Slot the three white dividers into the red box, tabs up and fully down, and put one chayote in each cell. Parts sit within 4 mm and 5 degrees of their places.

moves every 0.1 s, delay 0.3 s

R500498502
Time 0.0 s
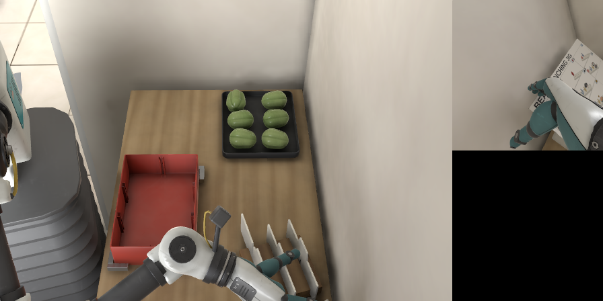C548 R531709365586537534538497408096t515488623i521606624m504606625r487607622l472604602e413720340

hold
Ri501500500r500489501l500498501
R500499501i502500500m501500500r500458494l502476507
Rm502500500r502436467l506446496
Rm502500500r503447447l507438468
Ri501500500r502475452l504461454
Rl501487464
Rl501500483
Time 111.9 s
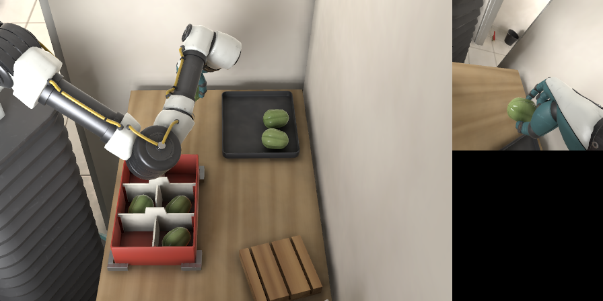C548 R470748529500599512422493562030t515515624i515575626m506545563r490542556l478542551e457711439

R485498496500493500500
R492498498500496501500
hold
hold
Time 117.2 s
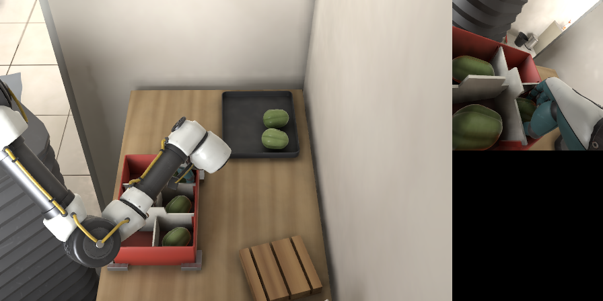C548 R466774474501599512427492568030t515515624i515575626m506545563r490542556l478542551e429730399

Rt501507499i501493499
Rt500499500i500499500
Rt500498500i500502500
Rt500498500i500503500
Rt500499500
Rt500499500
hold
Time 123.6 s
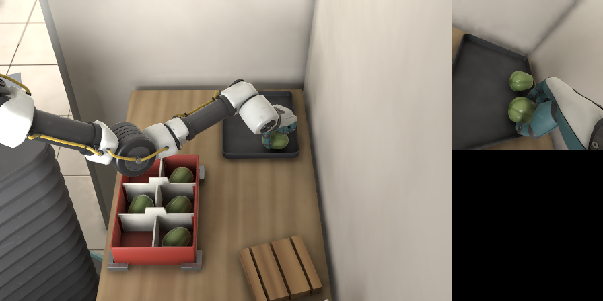C548 R529774510506600506551492585031t515514624i516577625m506544572r490540563l479539558e442723453

Rm500500497r500500497
Rm500500497r500501497l500500498
R498492500
R499482500m500500497r500501498l500500498
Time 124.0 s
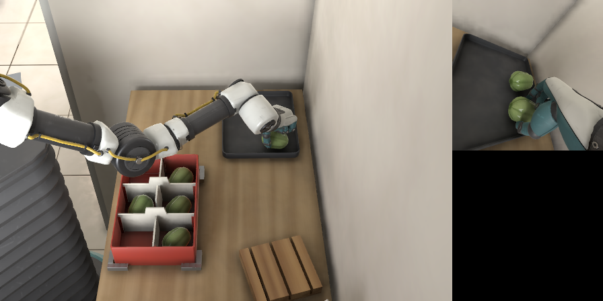C548 R528774510506600506551492585030t515516624i515577625m506544568r490540560l479540555e442723453

R499469500
R498459500
R491456496500497500500m500501498r499501499l500501499
R481457491500492500500
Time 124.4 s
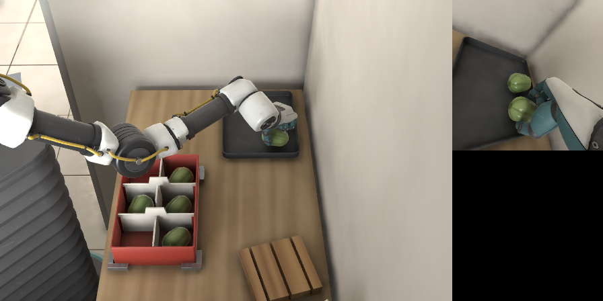C548 R529768510506600506551492585030t516516624i515577625m506544565r490541558l479540553e442723452

R470467486500486500500
R463480482500482500500r500501499l500501499
R459491481499480501500
R458494481499480501500
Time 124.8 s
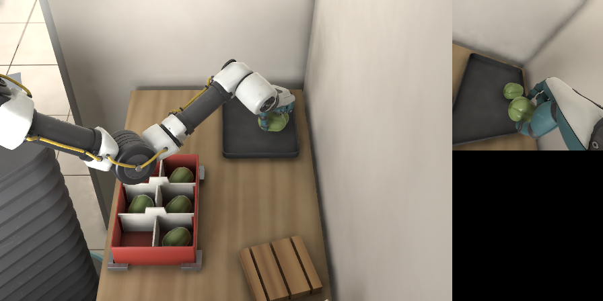C548 R520752506506600507539491591030t516516624i515577625m506545563r490542557l478541552e442725445

R459495482500480501500
R459496481500480501500
R458496482500480501500
R458495482500479501500
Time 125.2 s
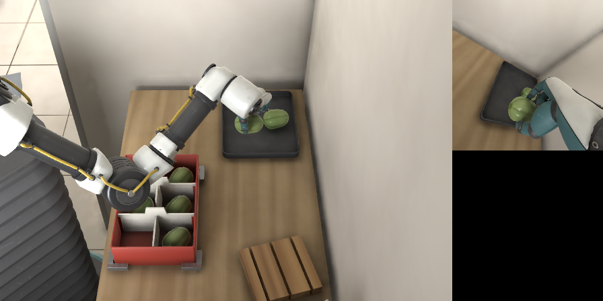C548 R504750499504600507513492599030t516516624i515577625m506545563r490542556l478542551e440729430

R458496482500479501500
R459496482501479501500
R459497483501480501500
R459496483500480501500
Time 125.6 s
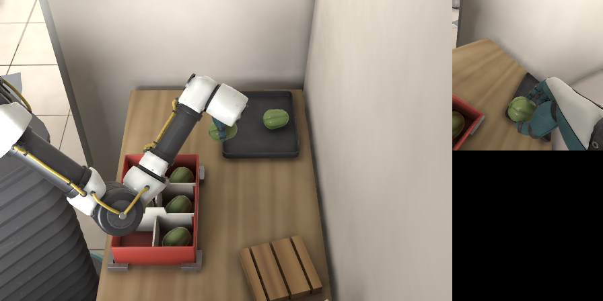C548 R489749492502600508488493599030t516516624i515577625m506545563r490542556l478542551e438728414

R459497484500480501500
R459497484500480501500
R459498484500480501500
R459498484500480500500
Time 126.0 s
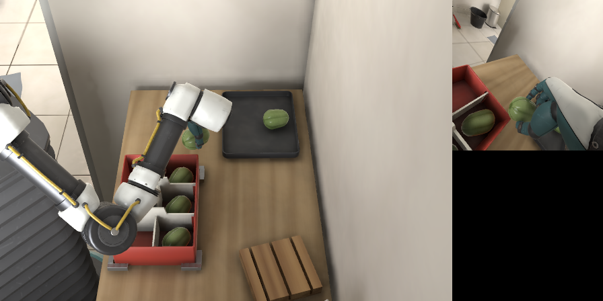C548 R470748484499600508457492590030t516516624i515577625m506545563r490542556l478542551e438723401

R460498485500480500500
R461498486500481501500
R465502488500483501500
R471507490500486501500
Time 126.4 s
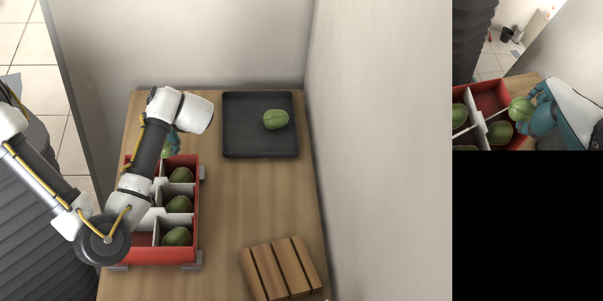C548 R456748478498600508437493577030t516516624i515577625m506545563r490542556l478542551e437717391

R479512493500490501500
R489514497500495501500
R496512500500498500500
hold
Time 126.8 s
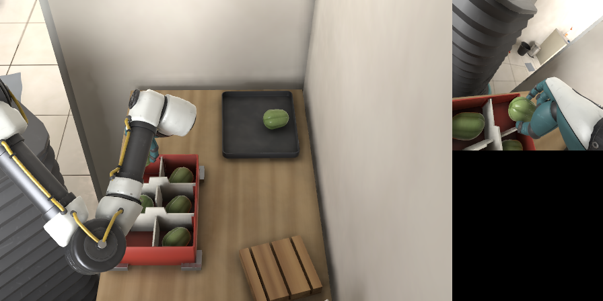C548 R443751473495600507422492562030t516516624i515577625m506545563r490542556l478542551e435717387

hold
hold
hold
hold
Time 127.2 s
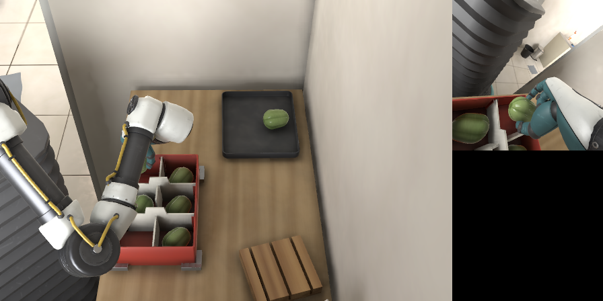C548 R443754473495600507421492561030t516516624i515577625m506545563r490542556l478542551e432720388

R500499502
R500499503
hold
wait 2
R499511500
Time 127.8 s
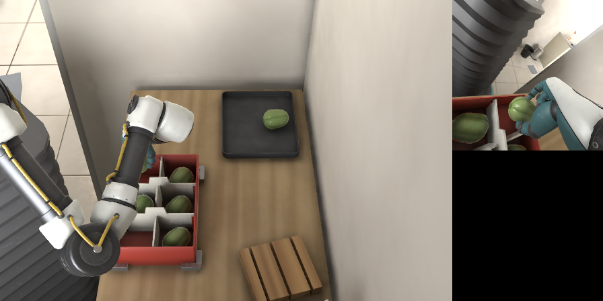C548 R443754474495600507421492561030t516516624i515577625m506545563r490542556l478542551e432721389

R499524500
R499532500
R499531501
R499526501
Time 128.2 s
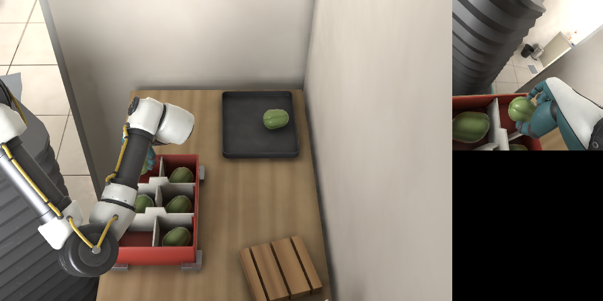C548 R443761474495600507421492561030t516516624i515577625m506545563r490542556l478542551e428725390

R499520501
R500515501500500500500
R499512501
R499507501
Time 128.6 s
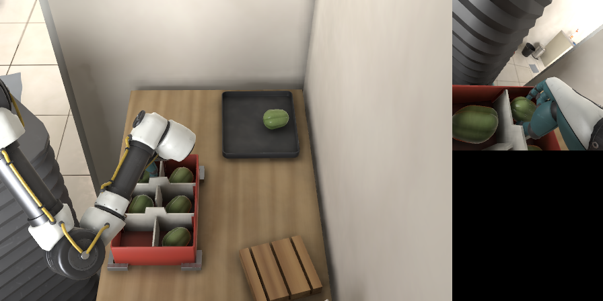C548 R443770474495600507421492561030t516516624i515577625m506545563r490542556l478542551e421733395

hold
hold
hold
Rt500507499i500493499
